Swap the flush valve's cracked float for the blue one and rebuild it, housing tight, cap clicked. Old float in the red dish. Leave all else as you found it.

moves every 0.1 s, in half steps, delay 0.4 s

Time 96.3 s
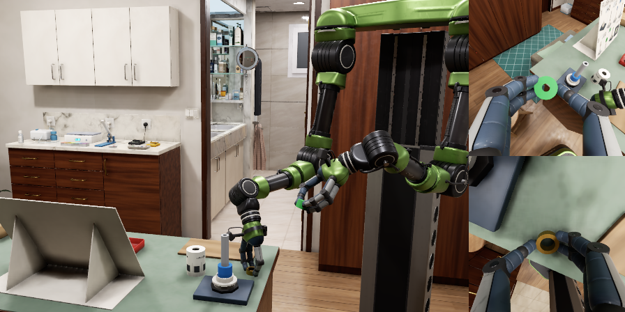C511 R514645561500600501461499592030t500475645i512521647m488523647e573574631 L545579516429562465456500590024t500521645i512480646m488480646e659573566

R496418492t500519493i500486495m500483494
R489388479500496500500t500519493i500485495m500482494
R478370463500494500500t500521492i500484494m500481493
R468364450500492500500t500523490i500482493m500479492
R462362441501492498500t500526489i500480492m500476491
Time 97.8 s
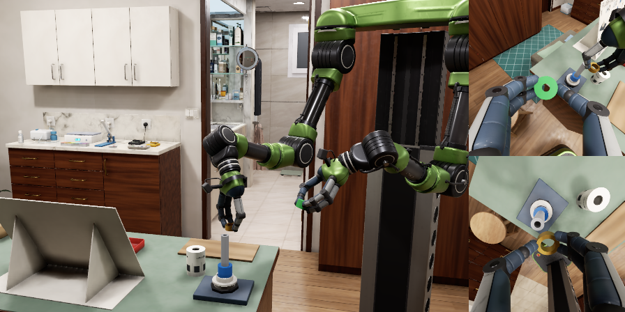C511 R497600536500600502451498587024t500479644i512520646m488521646e552561610 L545579516429562465456500590024t500521645i512480646m488480646e660573566

R502498501
hold
hold
hold
hold
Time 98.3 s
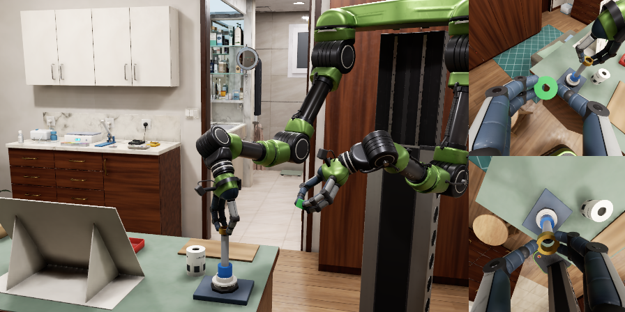C511 R494600531500600502450498587024t500479644i512520646m488521646e548557605 L545579516429562465456500590024t500521645i512480646m488480646e660573566

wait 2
R502502501503498502500
R501506498506498505500
R501508498
R501510498505500504500
R502512501
R503512502
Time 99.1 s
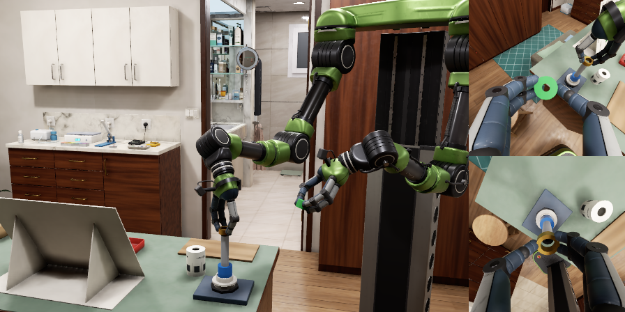C511 R494601531499600502450498587024t500479644i512520646m488521646e548557605 L545579516429562465456500590024t500521645i512480646m488480646e660573566

hold
R503504502
R502500501
hold
hold
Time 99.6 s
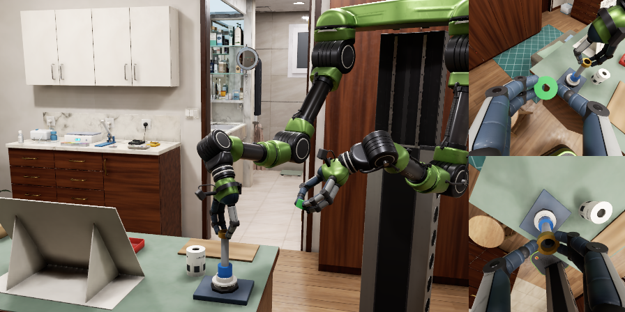C511 R494603531497600505450494586024t500479644i512520646m488521646e548556604 L545579516429562465456500590024t500521645i512480646m488480646e660573566

hold
R502530501
R502562501
R502592501
R502600501
R502586501
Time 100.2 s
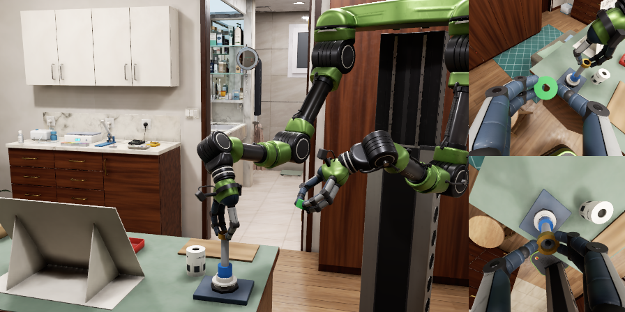C511 R494604531497600505450494586024t500479644i512520646m488521646e548556604 L545579516429562465456500590024t500521645i512480646m488480646e660573566

R503566502
R503538502t500524490i500479491m500475490
hold
hold
hold
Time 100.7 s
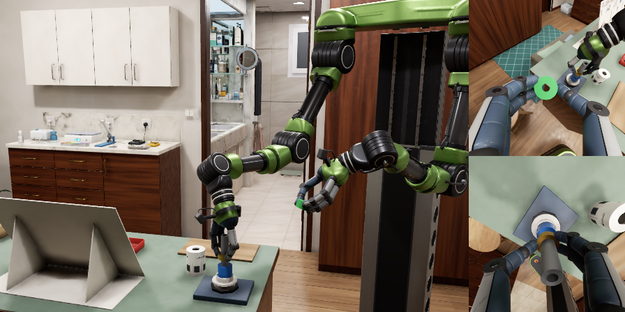C511 R493621531498600505450494586024t500479644i512520646m488521646e548556604 L545579516429562465456500590024t500521645i512480646m488480646e660573566

hold
Rt500519493i500484494m500481493
Rt500507498i500494498m500493498
Rt500499500i500501500m500501500
R503496500t500498500i500502500m500502500
R503494500t500497500i500503500m500503500
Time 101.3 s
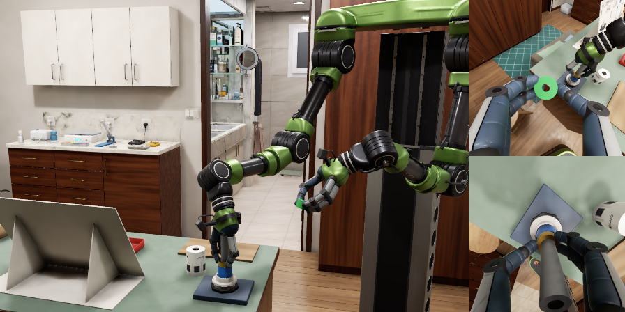C511 R493624531497600505450494586024t500479644i512519646m488521646e548556604 L545579516429562465456500590024t500521645i512480646m488480646e660573566

R500486500t500497500i500504500m500504500
R492458504502500501500t500486500i500514500m500513500
R475434509502502501500t500481501i500520500m500519500
R437440517506504502500t500484501m500516500
R403464531509506505500i500511500
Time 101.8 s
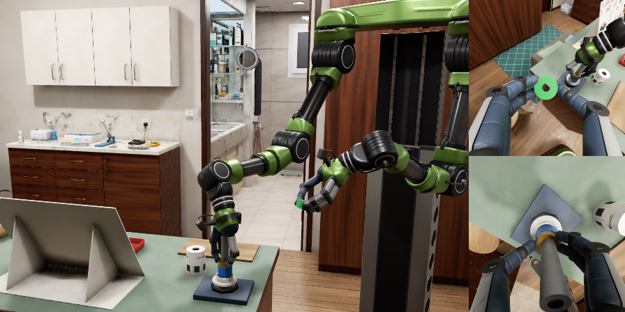C511 R494624531497600505450494586030t500476644i512522646m488524647e548556604 L545579516429562465456500590024t500521645i512480646m488480646e660573566

R389492556514508505500 Lt500473487m500522492
R395504583514508508500
R426508612514508508500
R457508631514508508500
R484506626512506507500
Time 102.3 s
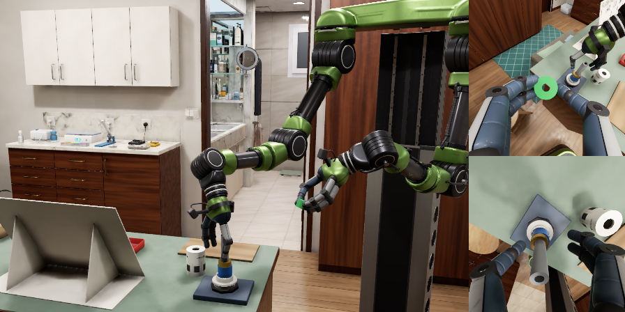C511 R486616533496600507451492587067t500457645i512541646m488541647e543553603 L545579516429562465456500590024t500521645i512480646m488480646e660573566

R497504606509506505500
R500502568
hold
R502500514
R502498504502500501500
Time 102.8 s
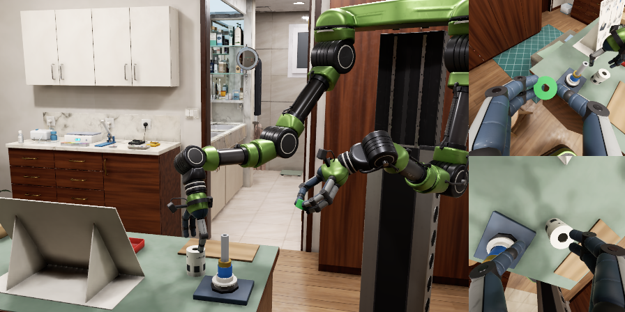C511 R471617553493598516457482588069t500456645i512543646m488543647e539553609 L545579516429562465456500590024t500520644i512479646m488479646e660573566

hold
hold
R504518501
R504540501
R504558501
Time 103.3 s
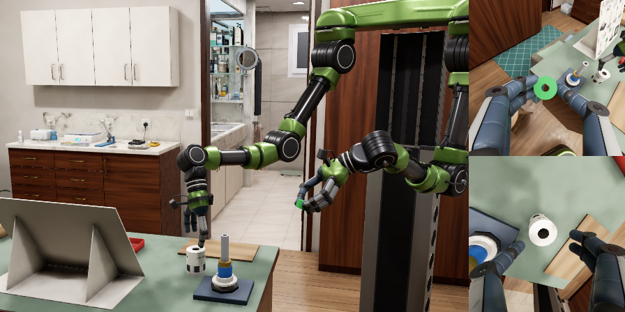C511 R471618562492598519458480589069t500456645i512543646m488543647e541557614 L545579516429562465456500590024t500520644i512479646m488479646e660573566

R503564500
R503562500
R503554500
R503536500
hold
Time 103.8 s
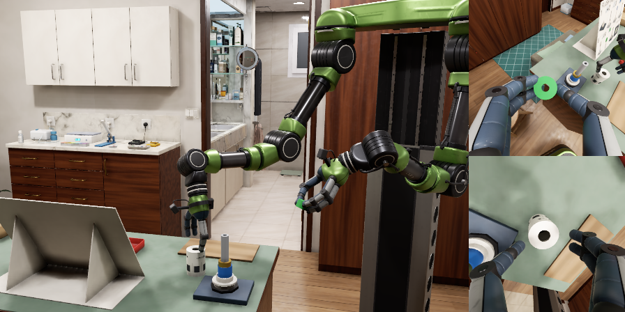C511 R471623562492598519458479588069t500456645i512543646m488543647e541557614 L545579516429562465456500590024t500520644i512479646m488479646e660573566

hold
hold
hold
R503500502t500504500i500496500m500496500
Rt500505500i500495500m500495500
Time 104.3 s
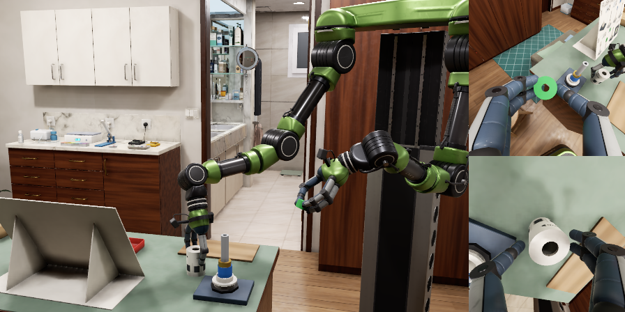C511 R471632562492598519458479588069t500456645i512543646m488543647e540555613 L545579516429562465456500590024t500520644i512479646m488479646e660573566

R503500502t500505500i500495500m500495500
Rt500505500i500495500m500495500
Rt500505500i500495500m500495500
R503498500t500505500i500495500m500495500
Rt500505500i500495500m500495500
Rt500501500i500499500m500499500
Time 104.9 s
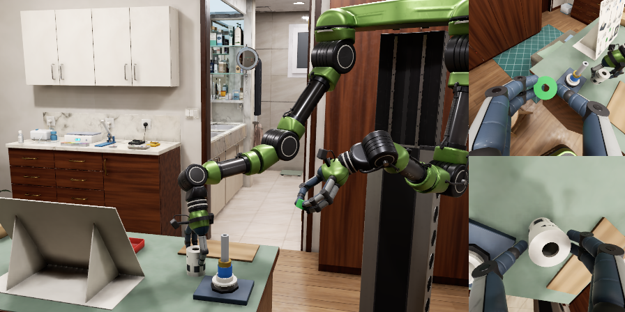C511 R471633562492598519458479588060t500461646i512539646m488538647e540556613 L545579516429562465456500590024t500520644i512479646m488479646e660573566

Rt500512498i500491499m500491499
Rt500524493i500482496m500482496
R502496501t500531489i500475494m500476494 Lt500474488i500524490m500524490
R502486501
R504454498500498500500t500530489i500474493m500475493
R509418495500496500500t500529490
R520388480500488500500
R532370464500480500500
R541364451500472500500
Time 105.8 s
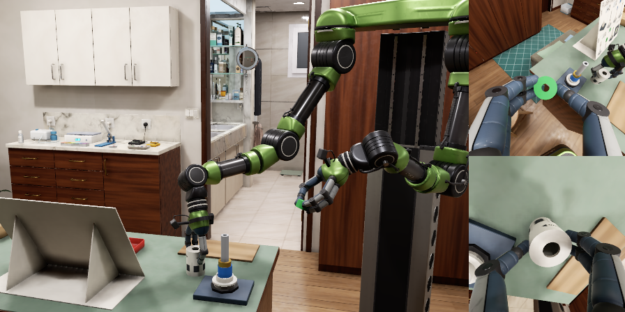C511 R471633562492598519458479588050t500467645i512535646m488534647e540556613 L545579516429562465456500590024t500520644i512480646m488479646e660573566

R547364443500470500500
R553368435500466500500
R561374428501466498500
R570392415501464498500
R578418406501466498500
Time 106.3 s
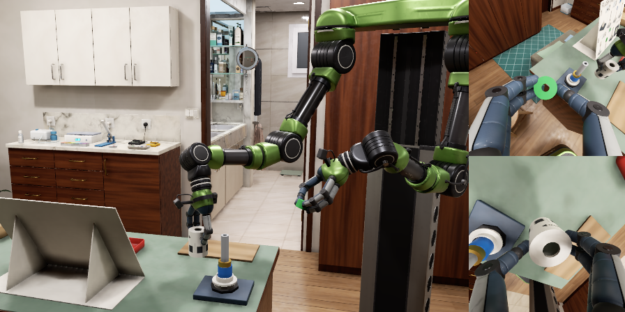C511 R475613557490598518451480585050t500467645i512535646m488534646e543557612 L545579516429562465456500590024t500520644i512480646m488479646e660573566

R575470406500470500500
R566518417500476500500
R547562445500484500500
R528582471
R516602492
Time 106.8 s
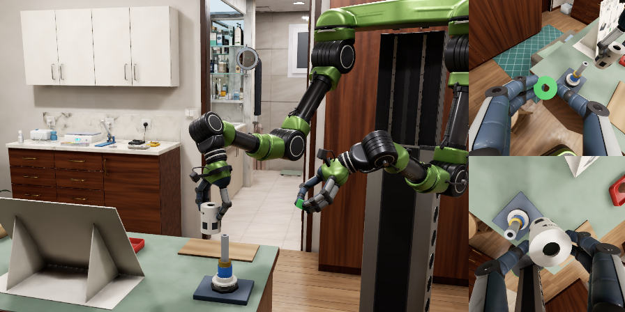C511 R486591542486598515433479571050t500467645i512535646m488534646e544554603 L545579516429562465456500590024t500520644i512480646m488479646e660573566

R502586497
R503554500i500473494m500474494
R503528502
hold
hold
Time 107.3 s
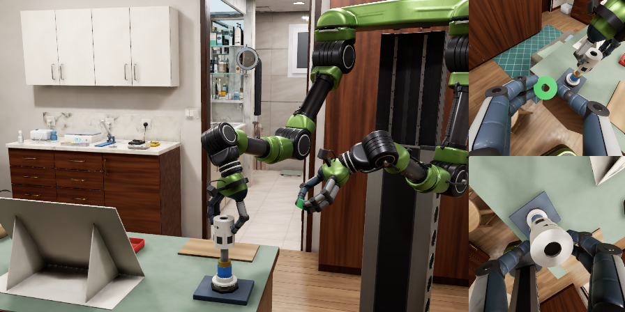C511 R494600531485598514425479563050t500469644i512536646m488535646e547553599 L545579516429562465456500590024t500520644i512480646m488479646e660573566

hold
hold
hold
hold
hold
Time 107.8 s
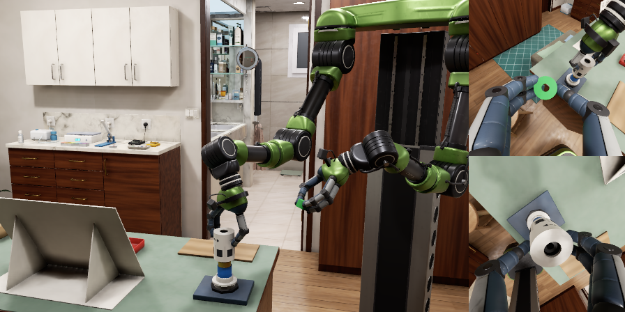C511 R494607531484598514425479563050t500469644i512536646m488535646e548553599 L545579516429562465456500590024t500520644i512480646m488479646e660573566

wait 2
R504502501
R506508502500500503500
R506512502
R506512502
R503512502
R503512502
hold
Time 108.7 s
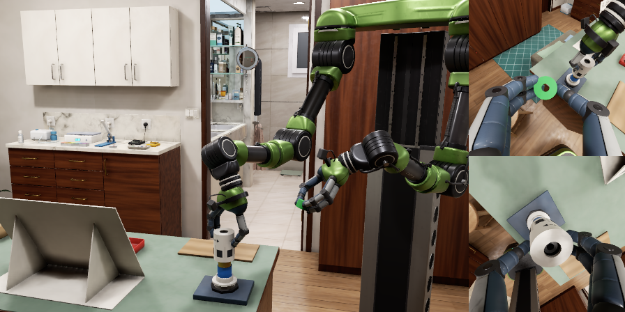C511 R494608531484598514425479563050t500469644i512536646m488535646e548554599 L545579516429562465456500590024t500520644i512480646m488479646e660573566

R502504501
hold
hold
hold
R502526501
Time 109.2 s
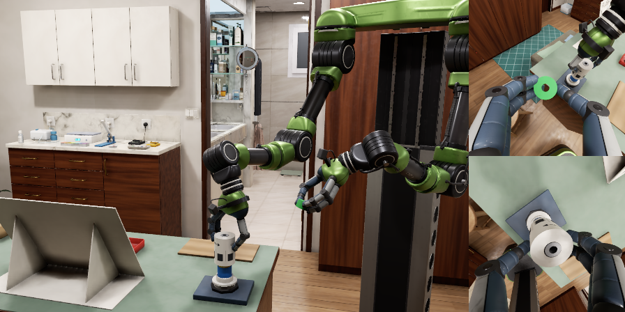C511 R495611531483598514425478563050t500469644i512536646m488535646e549554600 L545579516429562465456500590024t500520644i512480646m488479646e660573566

R503554500
R504566501
R503556500499502502500
R502534501499518502500
R500516500499540502500
R501504498500570500500
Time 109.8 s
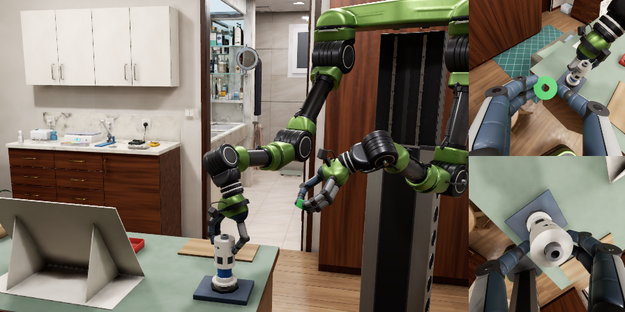C511 R495614531483598514425478563050t500469644i512536646m488535646e549554599 L545579516429562465456500590024t500520644i512480646m488479646e660573566

R500500497500596500500
R497500498500612500500
R497500498500618500500
R496500499499622502500
R496500499499620502500
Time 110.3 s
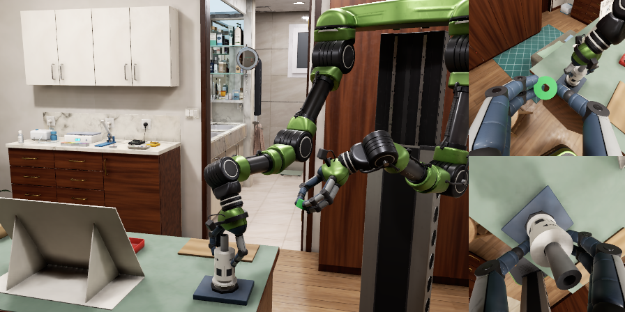C511 R495621531485598516437478574050t500469644i512536646m488535646e549554600 L545579516429562465456500590024t500520644i512480646m488479646e660573566

R496500499499608502500
R497500500499588502500
R499500502499558502500
R500500500
R502500501502514501500
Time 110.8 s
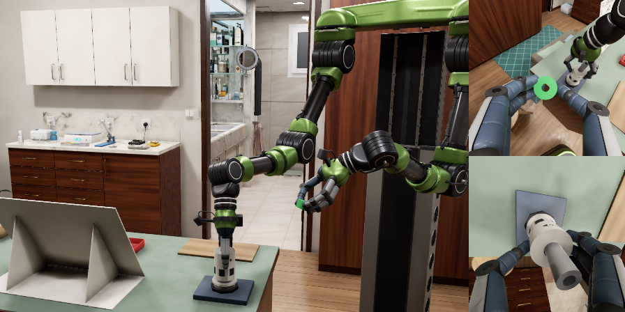C511 R494622530501598522507478597050t500468644i512536646m488535646e551556601 L545579516429562465456500590024t500520644i512480646m488479646e660573566

hold
R502500501
R502500501500500500500
Rt500522494i500480496m500481496
R502500501500502500500t500508498i500493499m500493499
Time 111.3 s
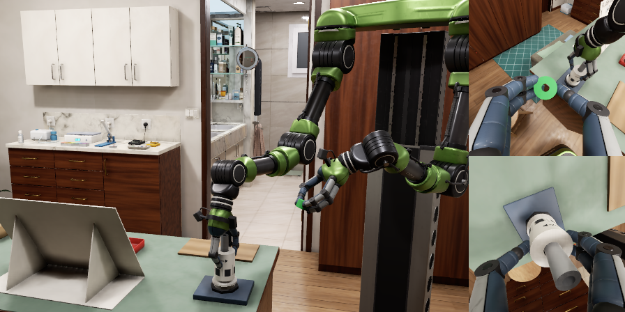C511 R494622530509598519544479587050t500468644i512536646m488535646e552557601 L545579516429562465456500590024t500520644i512480646m488479646e660573566

Rt500499500i500501500m500501500
R502500501500496500500t500498500i500502500m500502500
R504500501500484500500t500497500i500503500m500503500 Lt500475489
R504500501500458500500t500496500i500504500m500503500
R506500502500428500500t500491501i500505500m500505500
R508498503500396500500t500493501i500503500m500504500
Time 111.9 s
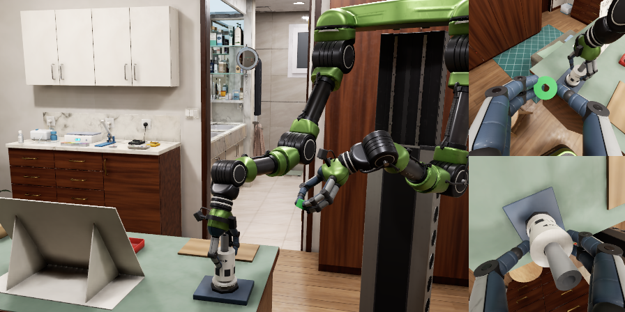C511 R493622530509598519546479586053t500467644i512538646m488536647e552557601 L545579516429562465456500590024t500520644i512480646m488479646e660573566

R509496505500372500500t500495501i500501500m500502500
R509496505498356499500i500499500
R508496503498350499500
R508498503497348498500
R506498505498346499500
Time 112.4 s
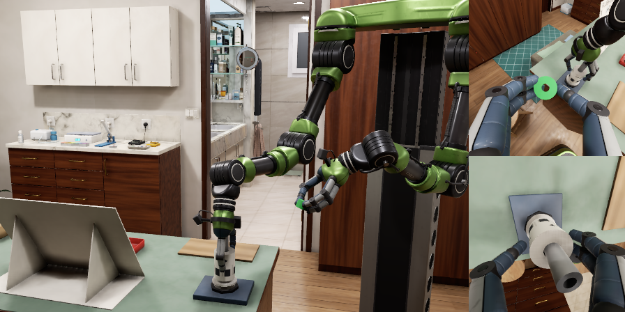C511 R494622531501597522509478597066t500459645i512542646m488541647e552557601 L545579516429562465456500590024t500520644i512480646m488479646e660573566

R505498506498346499500
R504498508500346497500
R503498510500348497500
R501498508500348497500
R501498508501348498500
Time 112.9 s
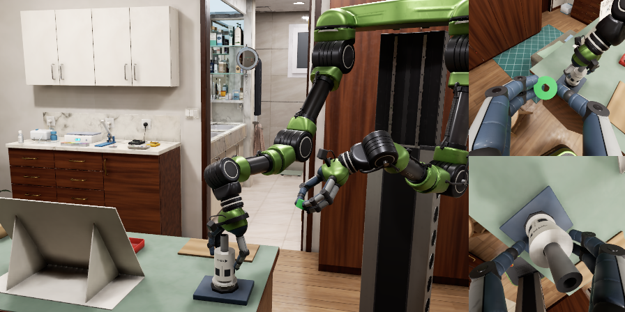C511 R495622531482597513423477560067t500458645i512542646m488541647e549554600 L545579516429562465456500590024t500520644i512480646m488479646e660573566

R500496507501348498500
R498496506501346498500
R498498506501346498500
R498498503501346498500
R496498502503348500500
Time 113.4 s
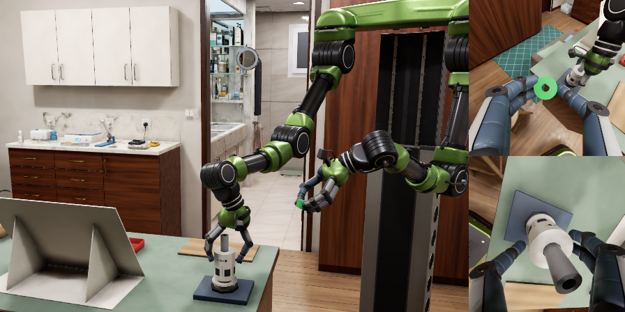C511 R494622532479597491409478466067t500458645i512542646m488541647e546550596 L545579516429562465456500590024t500520644i512480646m488479646e660573566

R497496500502348501500
R496496499502346501500
R497498500502346501500
R497498498502346501500
R500498497502346501500
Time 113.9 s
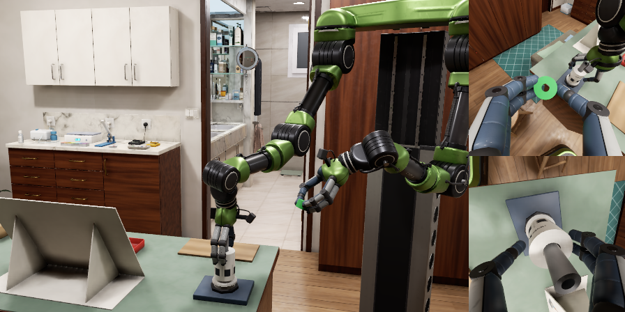C511 R493622532497597478481478404067t500458645i512542646m488541647e546549594 L545579516429562465456500590024t500520644i512480646m488479646e660573566

R500498497500346503500
R501498496499348502500
R501498496499348502500
R502496494499348502500
R504498495499352502500
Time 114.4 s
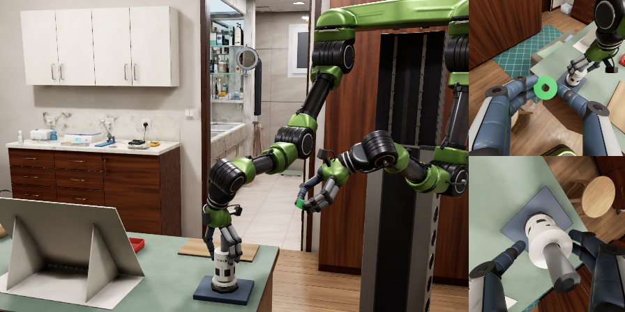C511 R493622531517597486572478435067t500458645i512542646m488541647e549551595 L545579516429562465456500590024t500520644i512480646m488479646e660573566

R502498497498372503500
R502498497498398503500
R501498498498436503500
R502498501499466502500
hold
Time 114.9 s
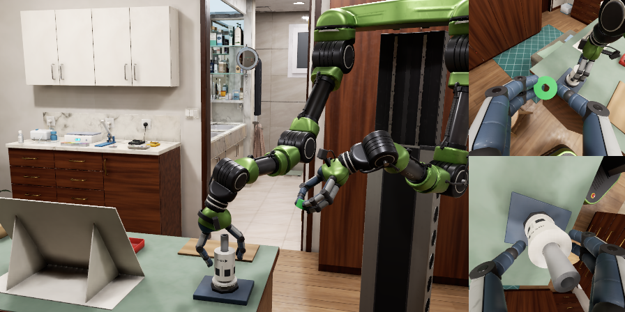C511 R493622531522597507594477527067t500458645i512542646m488541647e552555598 L545579516429562465456500590024t500520644i512480646m488479646e660573566

hold
hold
hold
R503498502500502500500t500504500i500496500m500496500
R504498505500504500500t500505500i500495500m500495500
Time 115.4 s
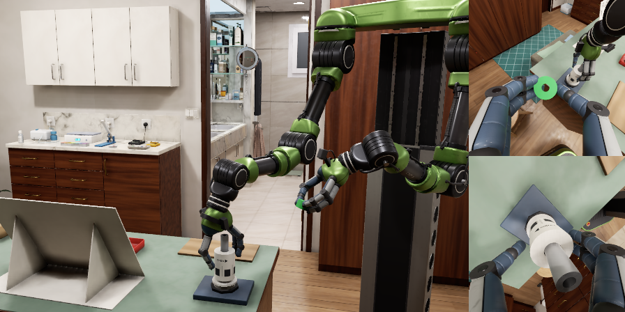C511 R493622530517598514578479559067t500458645i512542646m488541647e553556600 L545579516429562465456500590024t500520644i512480646m488479646e660573566

R504498505500506500500t500505500i500495500m500495500 Lm500525489
R504498505500504500500t500505500i500495500m500495500
Rt500505500i500495500m500495500
R500498503500504500500t500505500i500495500m500495500
R500498503500528500500t500500501i500499500m500499500
R500498503500556500500t500511498i500492499m500492499
R501498506500594500500t500523494i500483496m500483496
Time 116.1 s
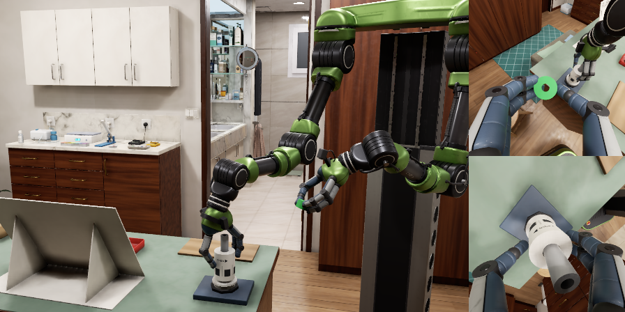C511 R493622531517598513579479557057t500463645i512537646m488537647e553557601 L545579516429562465456500590024t500520644i512480646m488480646e660573566

R501500506500622500500t500532489i500476494m500476494
R502498507502642501500t500530490
R504498505502652501500t500531490i500476494m500475494
R505498506502654501500t500530490
R505498506502656501500
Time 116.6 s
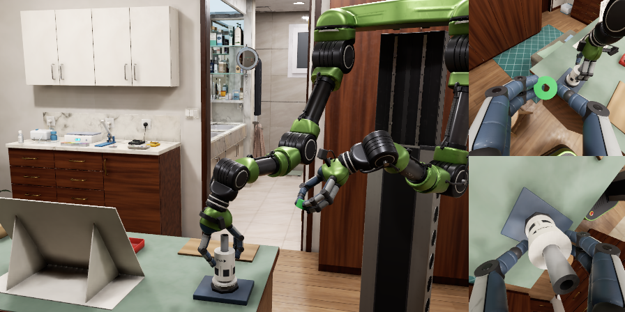C511 R493622531520598509590478537052t500465645i512534646m488534647e553556600 L545579516429562465456500590024t500520644i512480646m488480646e660573566

R506498505503656500500
R506498505501656498500
R508498503501656498500
R509498502501654498500
R509498502501654498500
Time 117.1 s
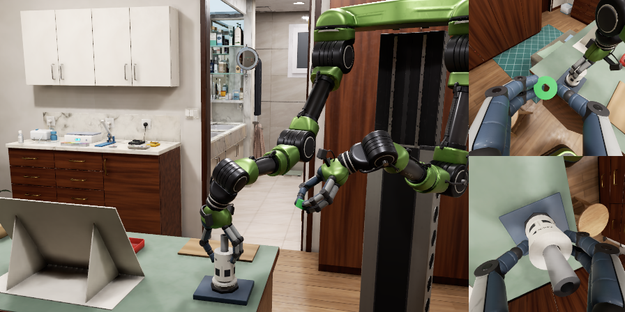C511 R493622532518598488581478446050t500466645i512533646m488533646e551553597 L545579516429562465456500590024t500520644i512480646m488480646e660573566

R508498499501654498500
R508498499500654497500
R507498498500654497500
R507498498500656497500
R506498495500656497500
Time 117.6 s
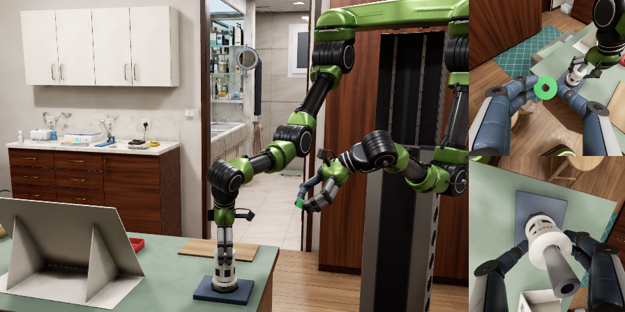C511 R494622532499598478495478403050t500466645i512533646m488533646e547549593 L545579516429562465456500590024t500520644i512480646m488480646e660573566

R505498494498656499500
R504498495498656499500
R502498494497656500500
R502498494496656499500
R501498496497656500500
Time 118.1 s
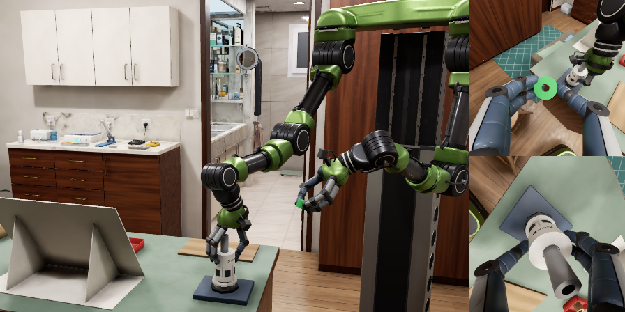C511 R494623532480598490414478454050t500466645i512533646m488533646e545548594 L545579516429562465456500590024t500520644i512480646m488480646e660573566

R498498496497656500500
R498498496497656500500
R497498498497656500500
R498498499498654503500
R497498500498650503500
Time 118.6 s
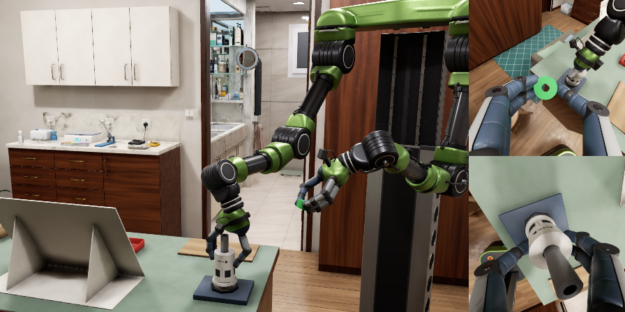C511 R494623531481597512417478550050t500466645i512533646m488533647e547552598 L545579516429562465456500590024t500520644i512480646m488480646e660573566

R497498500498630503500
R499498502499602502500
R500498500499566502500
hold
hold
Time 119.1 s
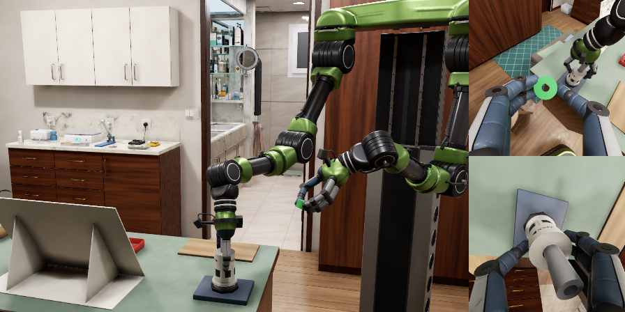C511 R494623531500597522501478597050t500466645i512533646m488533647e551556601 L545579516429562465456500590024t500520644i512480646m488480646e660573566

hold
hold
hold
R502496501502502501500t500523493i500482496m500481495
R502496501500504500500t500508499i500494499m500493499
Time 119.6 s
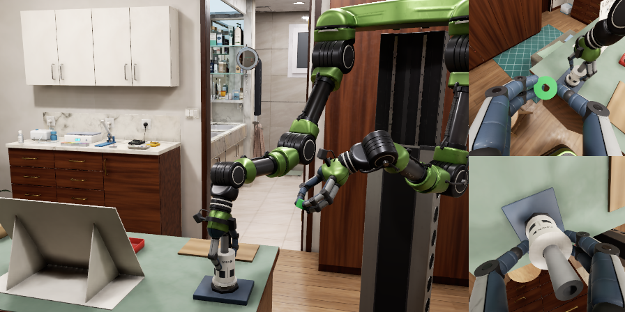C511 R493623531509598519545479587050t500466645i512533646m488533647e552557602 L545579516429562465456500590024t500520644i512480646m488480646e660573566

R502498501500498500500t500499500i500501500m500501500
R503498500500484500500t500498500i500502500m500502500
R504498501500458500500t500497500i500503500m500503500
R506498502500428500500t500496500i500503500m500503500
R506498502500396500500t500493500i500506500m500507500
R506498502500372500500i500505500m500505500
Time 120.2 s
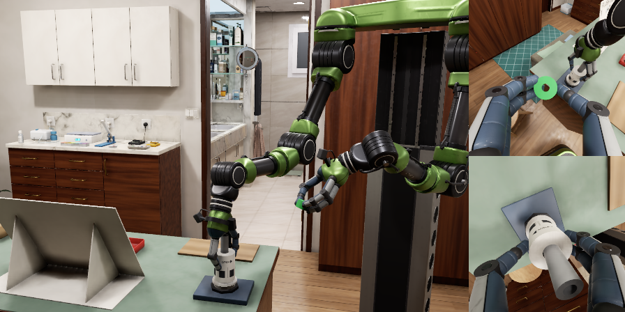C511 R493623531510598519546479586052t500465645i512534646m488535647e552557601 L545579516429562465456500590024t500520644i512480646m488480646e660573566

R507496500498356499500t500497500
R507496500498350499500
R506498502498348499500t500500501
R506498502498348499500
R505498504498346499500
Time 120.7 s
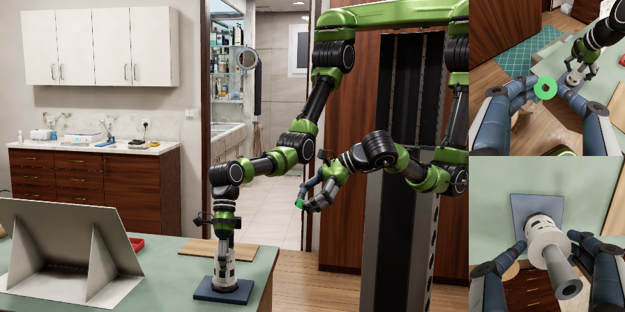C511 R494623531499597522500478597065t500458645i512540646m488541647e551556601 L545579516429562465456500590024t500520644i512480646m488480646e660573566

R505498504500346497500
R504496505500346497500
R504496505500348497500
R504498505500348497500
R504498505500348497500
